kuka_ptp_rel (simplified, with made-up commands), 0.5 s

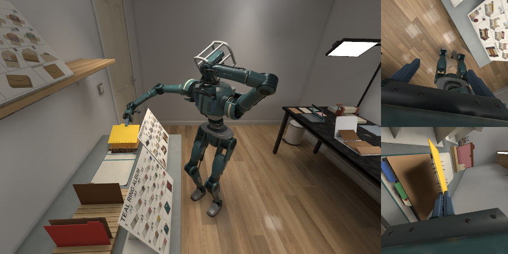R joints 71 73 -99 62 -1 57 -18, 534 -457 970, 61 70 -37, 24 28 93, 1. L joints 152 42 -111 112 139 -97 64, 312 163 1270, 0 0 -100, 0 -100 0, 110. Torso joints 442. Base. Camera 989 757 1649, -60 -63 -50, -73 68 2

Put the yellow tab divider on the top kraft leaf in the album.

R: PTP_REL {A1 -1.17, A2 -1.10, A3 0.23, A4 -0.98, A5 0.89, A6 -0.13, A7 -0.94}
R: GRIP(0.3)
